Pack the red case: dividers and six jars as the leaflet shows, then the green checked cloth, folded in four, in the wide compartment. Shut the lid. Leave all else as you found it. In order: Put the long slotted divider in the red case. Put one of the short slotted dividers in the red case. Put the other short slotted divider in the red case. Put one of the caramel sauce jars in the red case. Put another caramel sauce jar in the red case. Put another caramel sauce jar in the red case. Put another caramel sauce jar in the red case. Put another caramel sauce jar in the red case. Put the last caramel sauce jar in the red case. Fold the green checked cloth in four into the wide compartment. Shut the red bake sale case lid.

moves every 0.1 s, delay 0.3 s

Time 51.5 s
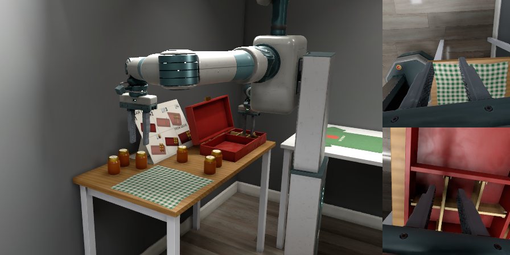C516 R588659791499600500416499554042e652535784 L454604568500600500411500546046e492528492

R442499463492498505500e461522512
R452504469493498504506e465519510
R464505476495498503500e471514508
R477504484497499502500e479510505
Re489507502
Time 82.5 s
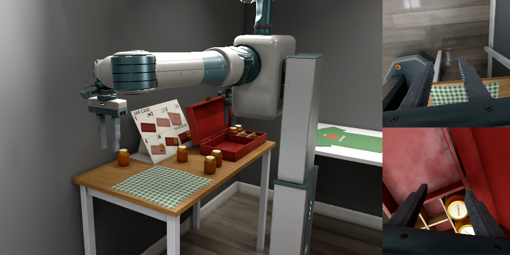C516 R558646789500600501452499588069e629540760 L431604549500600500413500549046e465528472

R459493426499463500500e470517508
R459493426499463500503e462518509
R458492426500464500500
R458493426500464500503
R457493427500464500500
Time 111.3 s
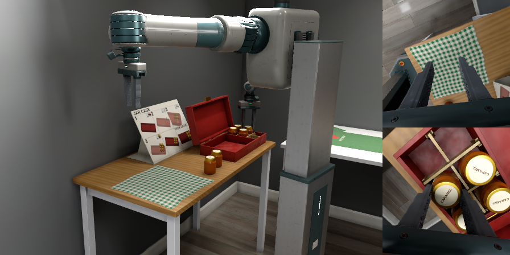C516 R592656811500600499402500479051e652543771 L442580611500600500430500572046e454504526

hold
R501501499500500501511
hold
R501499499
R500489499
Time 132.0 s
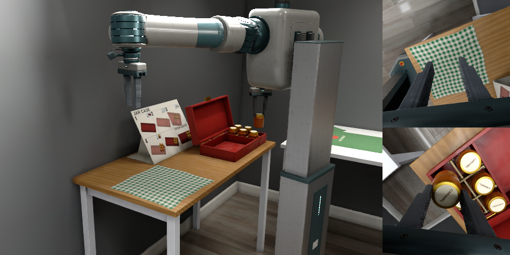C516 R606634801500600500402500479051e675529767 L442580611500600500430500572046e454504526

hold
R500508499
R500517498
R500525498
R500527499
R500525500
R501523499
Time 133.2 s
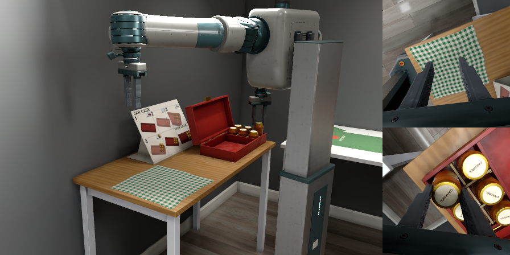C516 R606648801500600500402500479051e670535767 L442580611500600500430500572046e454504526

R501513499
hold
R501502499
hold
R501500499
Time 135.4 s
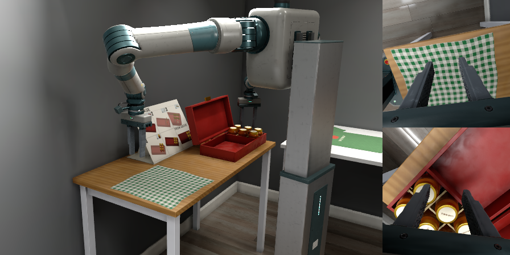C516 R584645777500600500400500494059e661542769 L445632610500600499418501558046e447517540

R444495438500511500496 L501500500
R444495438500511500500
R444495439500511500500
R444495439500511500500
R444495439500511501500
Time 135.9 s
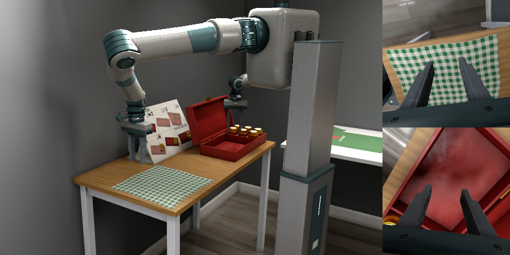C516 R560644752500600500400500510053e640553769 L446638610500600500417500556046e446519542

R444495438500511501500
R444495438500511501497
R444494439500511501500
R444494439500511500496
R445494439500511500500
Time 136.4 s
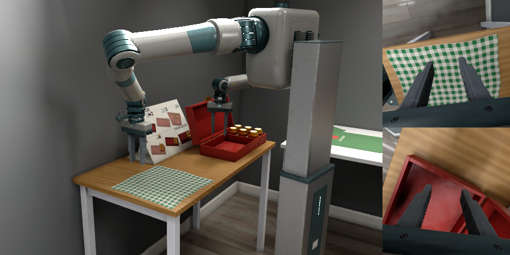C516 R539642729500600500403500524053e613565763 L446638610500600500417500556046e446519542

R445495439500511501500
R445495439500511501500
R445495439500511501500
R448494442500510501500
R453494447500509501497
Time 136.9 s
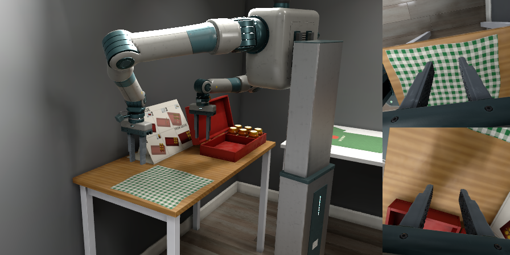C516 R513640701501600500409501541048e584573747 L446638610500600500417500556046e446519542

R463495458500508501497
R473497470500506501500
R485498483
hold
hold
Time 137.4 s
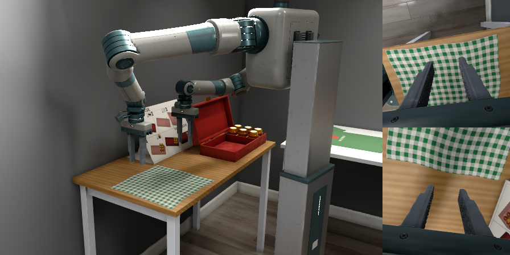C516 R492639678501600500416501554045e561574727 L446638610500600500417500556046e446519542

hold
hold
hold
hold
hold
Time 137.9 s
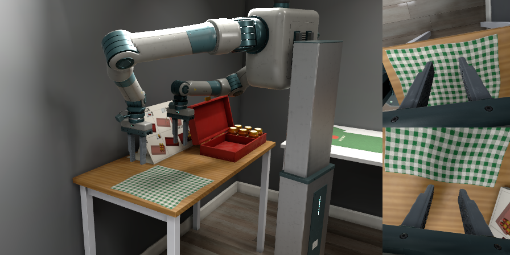C516 R488638674500600500417500556045e558573723 L446638610500600500417500556046e446519542

hold
hold
hold
R502499501 L502498501
R503499501
hold
L502498501
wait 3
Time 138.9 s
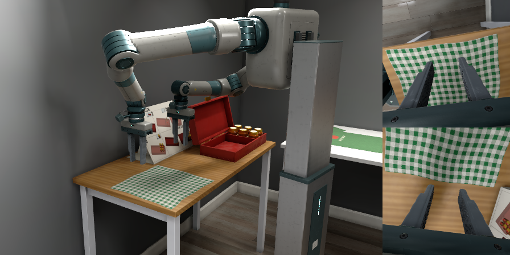C516 R489638674500600500417500556045e558573723 L446638610500600500417500556046e446519542

R502509500e502506495 L503510500
R503522501 L504522500
R505539501 L505540501
R506551501 L505551502500501501500
R506557501500501500500 L506558502
R506557501 L506557502
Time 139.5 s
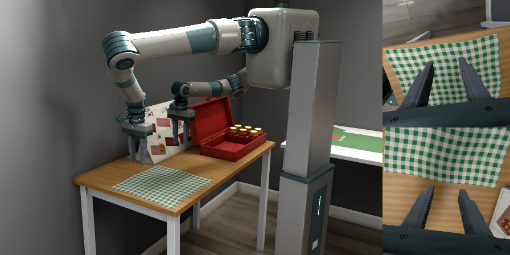C516 R489641674500600500417500556045e559575722 L446641610500600500417500556046e446520544

R505551501500501501500 L505551501e498531528
R505544500 L504544501e499526525
R503534501 L503535500
R502527500 L502527500
R501520501 L501519500
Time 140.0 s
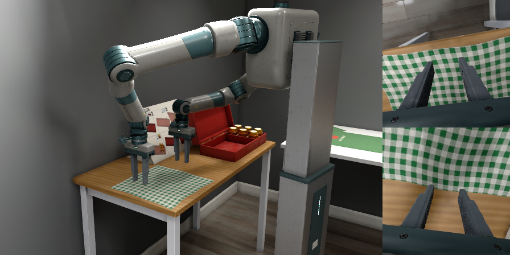C516 R491663674501600500418501557045e563582717 L448663611500600500418500557046e444533554

R501515500 L501514500
L501508501
R502504500500500500489 L501504500500500500489
R501501499
R501501499500500500490 L501502499500500500490
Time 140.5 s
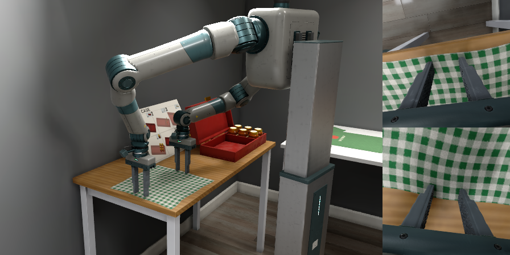C516 R491675675500600500418500557045e564585713 L448675611500600500418500557046e444540560

R500501499500500500490 L500502498500500500490
R500501498500500500490 L500502498500500500490
R500501498500500500490 L500502497500500500490
R500501498500500500490 L500502497500500500490
R500501498500500500492 L500502497500500500492
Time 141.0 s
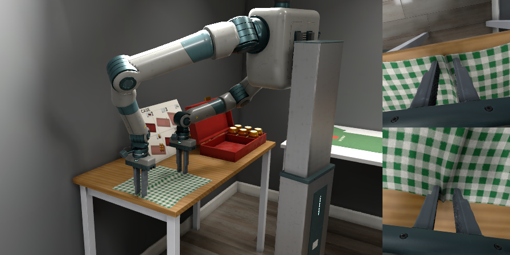C516 R491676674500600500418500557025e563585712 L448675611500600500418500557026e444540561

R500501498500500500493 L500502496500500500492
R500501499500500500495
R500501499 L499502496
hold
hold
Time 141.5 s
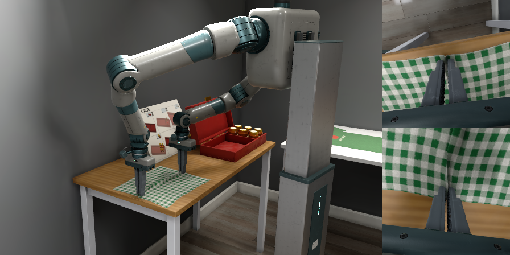C516 R491676674500600500418500557005e563585712 L448675611500600500418500557007e444540560

hold
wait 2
R501491504 L500492502
R501481509e503497512 L500482506
R501469517e504493520 L500470514499500501495
R502462522 L501461520
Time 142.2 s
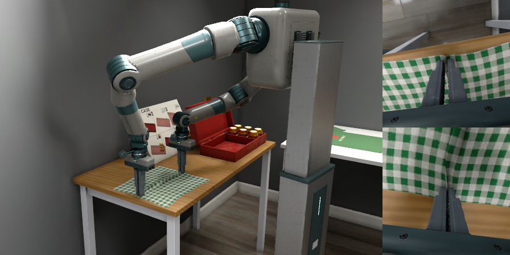C516 R490676673500600500418500557002e562585711 L447675611500600500418500557007e444540560

R502459529 L501458528e493480508
R501459536 L501458534500500500500e492481514
R500461546 L500461545e491485524
R498462555500499500500 L500463553500499500500e490487534
R498464562 L500464560
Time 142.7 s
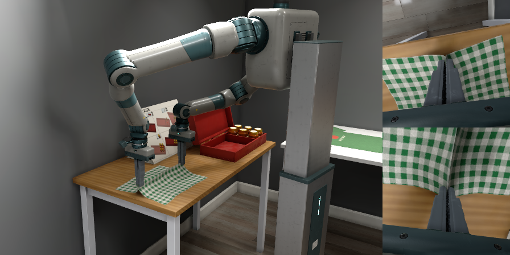C516 R490665680500600500418500557002e564582720 L447665616499600500418499557002e443534559

R498464564 L500464562
R499465565 L500464563
R499464564500499500500 L500464563500499500500
R499464564 L500464563
R499464564 L500465562
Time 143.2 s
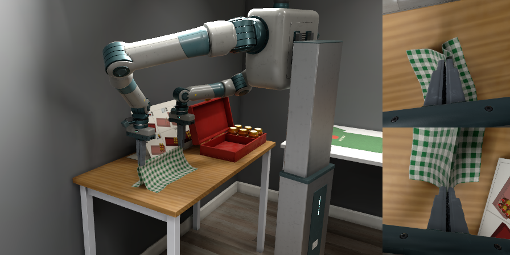C516 R489649702500600500417500556002e567573735 L446649638499600500417499556002e439528572

R498465563 L500465561
R499468559 L500467558500499500500e502488551
R499473549 L500472548
R500480536501499500500 L501479536
R501487521 L501487520
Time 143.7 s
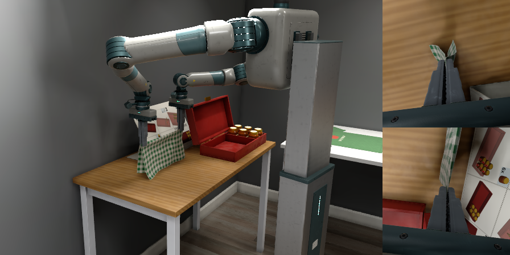C516 R488635728500600500417500555002e571561748 L445635664500600500417500555002e437524591

R501493509
L501497502
hold
hold
hold
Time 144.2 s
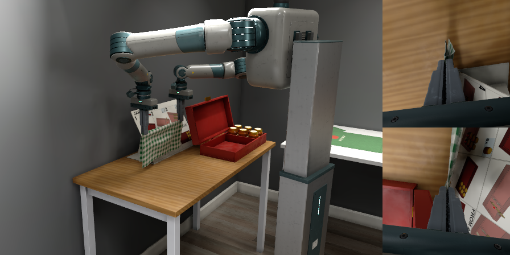C516 R487627743500600500416500555002e572554753 L445627678500600500416500555002e438521602

hold
hold
hold
hold
hold
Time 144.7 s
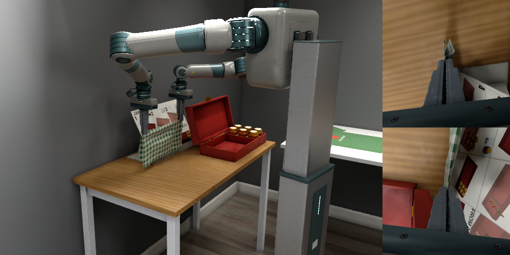C516 R487627743500600501416500555002e572554753 L445627678500600500416500555002e438521603

hold
hold
hold
hold
hold
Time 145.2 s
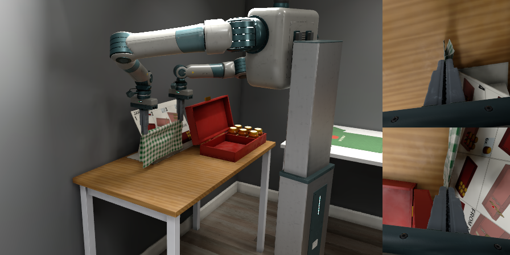C516 R487627743500600501416499555002e572554753 L445627678500600500416500555002e438521602

hold
hold
hold
hold
hold
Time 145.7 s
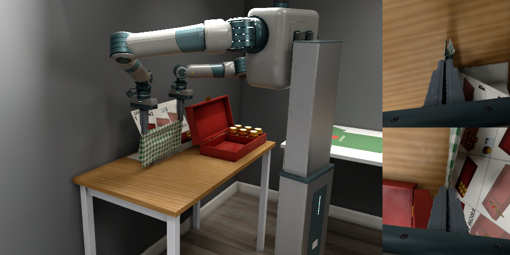C516 R487627743500600501416500555002e572554753 L445627678500600500416500555002e438521602

hold
hold
hold
hold
hold
